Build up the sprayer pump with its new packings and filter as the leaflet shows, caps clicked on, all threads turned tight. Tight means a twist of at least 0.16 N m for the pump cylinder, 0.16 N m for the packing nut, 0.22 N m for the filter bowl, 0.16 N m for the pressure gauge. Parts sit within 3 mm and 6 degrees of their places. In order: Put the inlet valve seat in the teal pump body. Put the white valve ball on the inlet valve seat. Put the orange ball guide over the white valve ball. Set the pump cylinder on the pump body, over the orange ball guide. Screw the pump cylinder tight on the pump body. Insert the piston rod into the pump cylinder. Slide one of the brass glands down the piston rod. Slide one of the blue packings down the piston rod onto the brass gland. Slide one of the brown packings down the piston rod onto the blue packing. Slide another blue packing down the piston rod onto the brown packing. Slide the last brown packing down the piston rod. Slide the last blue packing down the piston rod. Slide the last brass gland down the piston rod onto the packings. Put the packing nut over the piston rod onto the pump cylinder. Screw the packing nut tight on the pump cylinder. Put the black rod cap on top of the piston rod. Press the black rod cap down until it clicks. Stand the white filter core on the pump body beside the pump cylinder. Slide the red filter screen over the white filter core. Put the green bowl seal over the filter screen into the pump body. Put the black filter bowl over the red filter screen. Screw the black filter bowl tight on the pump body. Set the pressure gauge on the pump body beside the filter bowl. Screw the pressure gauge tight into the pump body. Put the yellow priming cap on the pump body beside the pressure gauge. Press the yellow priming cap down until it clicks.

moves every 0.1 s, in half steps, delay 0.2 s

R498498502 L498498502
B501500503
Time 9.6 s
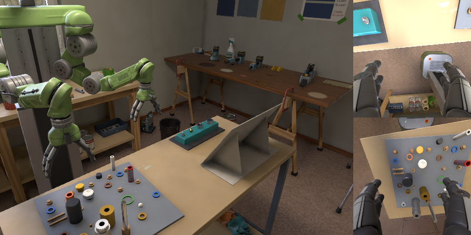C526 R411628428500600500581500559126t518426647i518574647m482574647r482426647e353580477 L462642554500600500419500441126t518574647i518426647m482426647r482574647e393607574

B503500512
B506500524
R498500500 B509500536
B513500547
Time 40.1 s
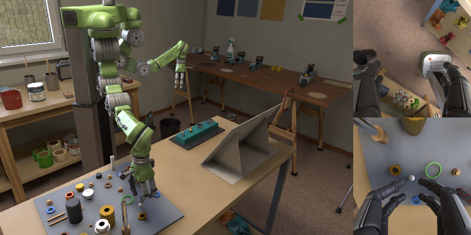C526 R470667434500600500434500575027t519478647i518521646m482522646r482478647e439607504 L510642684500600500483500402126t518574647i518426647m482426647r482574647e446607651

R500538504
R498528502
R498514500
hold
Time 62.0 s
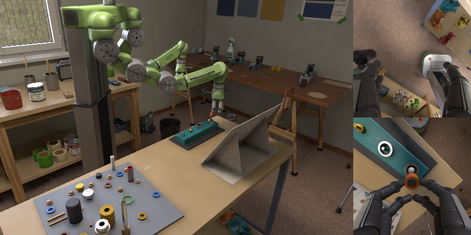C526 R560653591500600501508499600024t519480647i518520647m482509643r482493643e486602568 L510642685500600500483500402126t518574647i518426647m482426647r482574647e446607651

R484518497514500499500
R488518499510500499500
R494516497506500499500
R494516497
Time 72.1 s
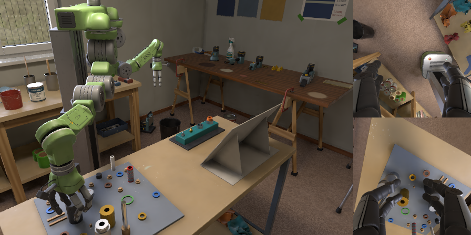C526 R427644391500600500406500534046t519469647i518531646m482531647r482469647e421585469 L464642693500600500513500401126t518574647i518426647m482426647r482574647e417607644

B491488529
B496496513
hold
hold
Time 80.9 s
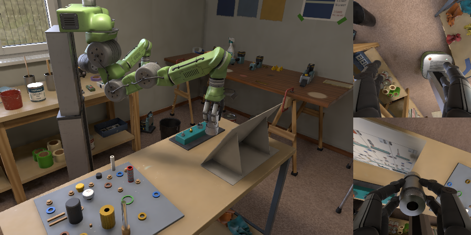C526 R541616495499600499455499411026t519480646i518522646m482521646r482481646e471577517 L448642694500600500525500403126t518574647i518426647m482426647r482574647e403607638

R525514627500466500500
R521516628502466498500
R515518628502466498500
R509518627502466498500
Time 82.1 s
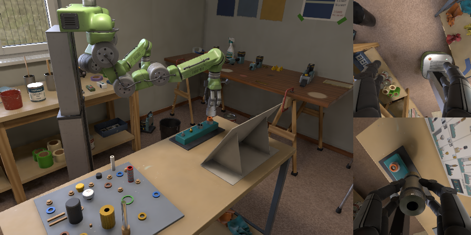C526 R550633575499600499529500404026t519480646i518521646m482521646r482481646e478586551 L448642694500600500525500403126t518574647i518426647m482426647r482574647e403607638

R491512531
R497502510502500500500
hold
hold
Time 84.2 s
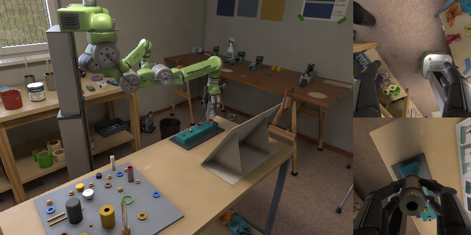C526 R553646591500600500541500409026t519480646i518521646m482520646r482480646e482590560 L448642694500600500525500403126t518574647i518426647m482426647r482574647e403607638

R498514498
R498508498
R500500500500502500500
R498494502500510500500
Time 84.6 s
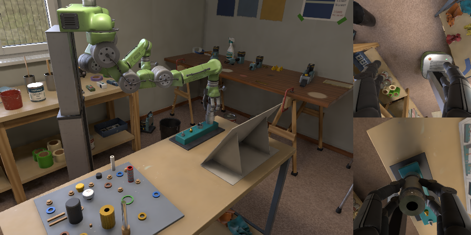C526 R552650591500600500541500409026t519480646i518521646m482520646r482480646e481592560 L448642694500600500525500403126t518574647i518426647m482426647r482574647e403607638

R494494501500520498500
R494494499500526498500
R494494497500528500500
R494494496500528500500i501469485m501469485r501529486
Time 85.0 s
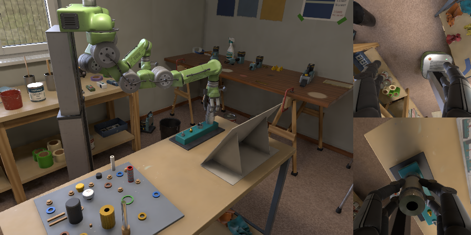C526 R553650592500600500534500406026t519480646i518521646m482520646r482480646e481592560 L448642694500600500525500403126t518574647i518426647m482426647r482574647e403607638

R497494494500526500500i501469485m501469485r501529486
R499494494500526500500i501469485m501469485r501529486
R501494494500526500500i501469485m501469485r501529486
R500494496500526500500i501469485m501469485r501529486
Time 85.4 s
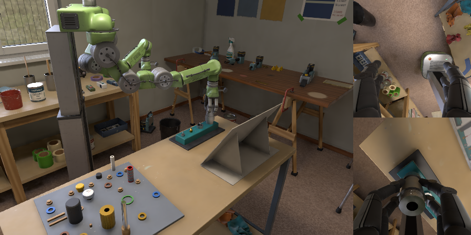C526 R552650591500600500513500401026t519480646i518521646m482520646r482480646e481594560 L448642694500600500525500403126t518574647i518426647m482426647r482574647e403607638

R500492498500528500500i501469485m501469485r501529487
R500492502500528498500i501469485m501469485r501529487
R500492502500526498500i501469485m501469485r501529487
R496492500500526498500i501469485m501469485r501529487
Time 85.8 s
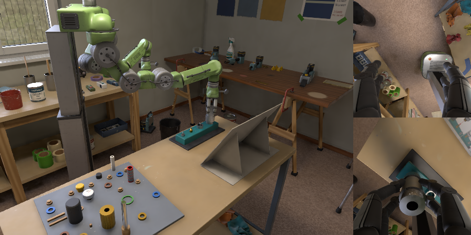C526 R553651591500600500492500400026t519480646i518521646m482520646r482480646e482594560 L448642694500600500525500403126t518574647i518426647m482426647r482574647e403607638

R496492498500526500500i501469485m501469485r501529487
R496496498500526500500i501469485m501469485r501529487
R498498498500524498500i501469485m501469485r501529486
R496498498500516498500i501469485m501469485r501529486
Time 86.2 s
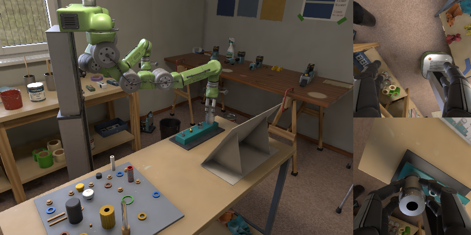C526 R553651591500600500474500404026t519480646i518521646m482520646r482480646e482595560 L448642694500600500525500403126t518574647i518426647m482426647r482574647e403607638

Ri501469485m501469485r501529487
Ri501469485m501469485r501529487
Ri501469485m501469485r501529487
Ri501469485m501469485r501529487
R498496498500500500500i501469485m501469485r501529487
R498498498500506500500i501469485m501469485r501529487
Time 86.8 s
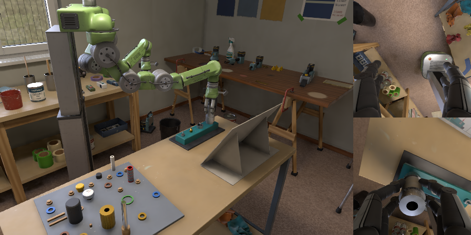C526 R552651591501600500465500406026t519480646i518521646m482520646r482480646e481596560 L448642694500600500525500403126t518574647i518426647m482426647r482574647e403607638

R496498498500532500500i501469485m501469485r501529487
R498494498500560498500i501469485m501469485r501529487
R498494498500586500500i501469485m501469485r501529487
R498494498500602500500i501469485m501469485r501529487
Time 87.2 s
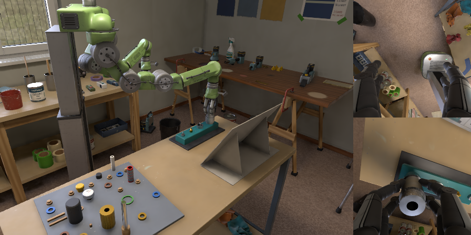C526 R552652591500600500451500413026t519480646i518521646m482520646r482480646e482597560 L448642694500600500525500403126t518574647i518426647m482426647r482574647e403607638

R496494498500610500500i501469485m501469485r501529487
R496494498500610500500i501469485m501469485r501529487
R496494500500610500500i501469485m501469485r502529487
R496494500500610500500i501469485m501469485r502529487
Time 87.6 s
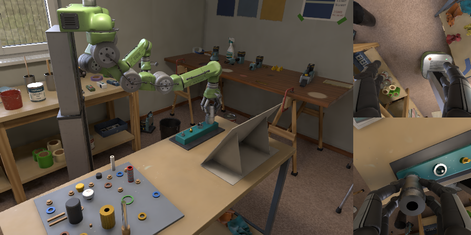C526 R553652591500600500405500468026t519479646i518521646m482520646r482480646e482599560 L448642694500600500525500403126t518574647i518426647m482426647r482574647e403607638

R496494500500610500500i501469485m501469485r502529487
R496494500500608500500i502469485m502469485r502529487
R496494500500608500500i502469485m502469485r502529487
R496494500500610500500i502469485m502469485r502529487
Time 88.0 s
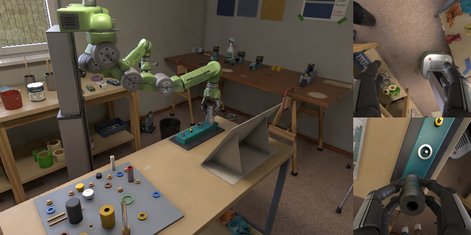C526 R553652591500600500411500546026t519480646i518521646m482520646r482480646e482601560 L448642694500600500525500403126t518574647i518426647m482426647r482574647e403607638

R496494500500610500500i502469485m502469485r502529487
R496494500500610500500i502469485m502469485r502529487
R496494500500610500500i502469485m502469485r502529487
R496494502502610500500i502469485m502469485r502529486
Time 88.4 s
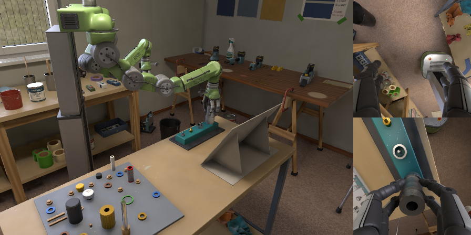C526 R553652591500600499470501595026t519479646i518521646m482520646r482480646e483603560 L448642694500600500525500403126t518574647i518426647m482426647r482574647e403607638

R496494502502610500500i502469485m502469485r502529486
R496494502500610500500i502469485m502469485r502530486
R496494502500610500500i502469485m502469485r502529486
R496494502500608500500i502469485m502469485r502529486
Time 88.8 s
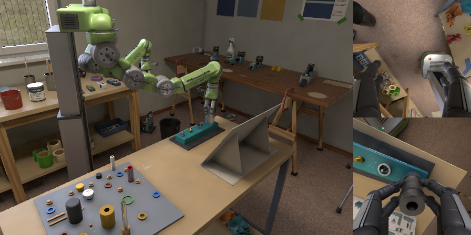C526 R553652591500600500547500588026t519479646i518521646m482520646r482480646e483604560 L448642694500600500524500403126t518574647i518426647m482426647r482574647e403607638

R496494502502608500500i502469485m502469485r502529486
R498494502502608500500i502469485m502469485r502529486
R498494502500598498500i502469485m502469485r502529486
R498492502500580498500i502469485m502469485r502529486
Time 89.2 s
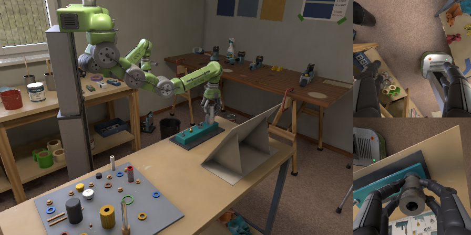C526 R553652591500600500596500528026t519479646i518521646m482520646r482480646e483605561 L448642694500600500525500403126t518574647i518426647m482426647r482574647e403607638

R498490502500546500500i502469485m502469485r502529487
R498488502502516500500i502469485m502469485r502529487
R498486502i502469485m502469485r502529487
R498484502i502469485m502469485r502529486
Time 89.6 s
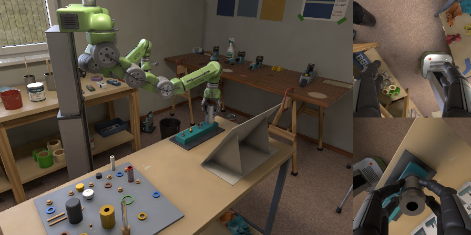C526 R552652591499600500598501481026t519480646i518521646m482521646r482480646e483606561 L448642694500600500525500403126t518574647i518426647m482426647r482574647e403607638

R498482502i502469485m502469485r502529486
Ri502469485m502469485r502529486
Ri502469485m502469485r502529487
Ri502469485m502469485r502529487
R498488502t499518493i501476490m501476490r501523491
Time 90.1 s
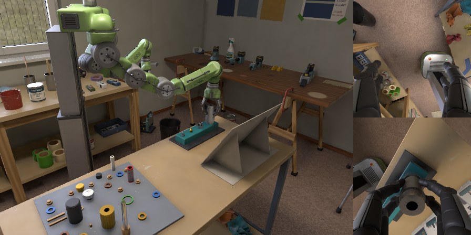C526 R552652591499600500598501481026t519480646i518521646m482521646r482480646e483606560 L448642694500600500525500403126t518574647i518426647m482426647r482574647e403607638

R498494502t500506498i501491497m501491497r501508497
R498498500t500499500i500501500m500501500r500499500
R496498500500496500500t500499500i500501500m500501500r500499500
R498500500500490500500t500499500i500501500m500501500r500499500
R498500500500466500500t500498500i500501500m500501500r500498500
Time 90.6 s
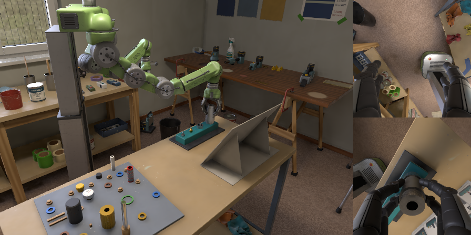C526 R552652591500600500598500481029t519478647i518523646m482522646r482478647e483606560 L448642694500600500525500403126t518574647i518426647m482426647r482574647e403607637

R496500498500438500500t500494500i500505500m500505500r500494500
R496500498500414500500t500493500i500506500m500507500r500493500
R498500498500398500500t500495500m500507500
R498498498500392500500i500502500m500503500r500497500
